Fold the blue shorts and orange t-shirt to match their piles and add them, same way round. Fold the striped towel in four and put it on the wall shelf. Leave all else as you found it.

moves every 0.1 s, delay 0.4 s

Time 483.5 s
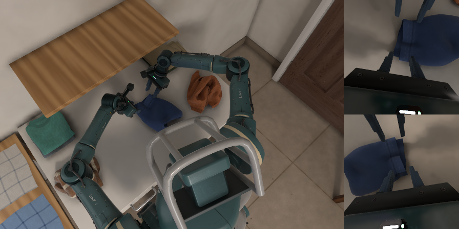C564 R478763404465590475433495574041e567701394 L461764387532588535567505426043e423711296

R501510498 L503508500
R500511497 L503509500
R500512497e498502500 L503509499
R500512497e498501500 L503509499
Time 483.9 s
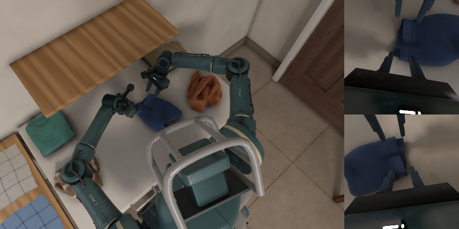C564 R479766403465591475433495574041e568702394 L462766387532588535567505426043e423712296

R501511498 L503508499
R501509498 L502507500
R500506499 L502505500500500500497
hold
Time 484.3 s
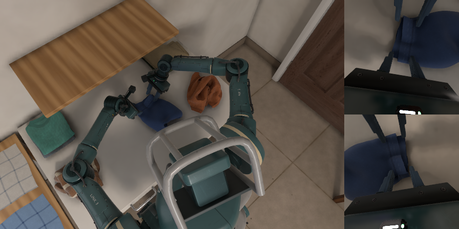C564 R479770402465591475433495574041e567703394 L463770387532588535567505426043e424713296

R500501500
hold
hold
hold
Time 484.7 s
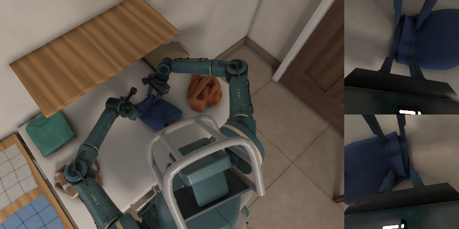C564 R479773401465591475433495574041e567704394 L464772387532588535567505426040e425714296

L500500500500500500503
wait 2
L500500500500500500497
R500501500 L500501500
R499502500 L500502501
R499503499 L501503501
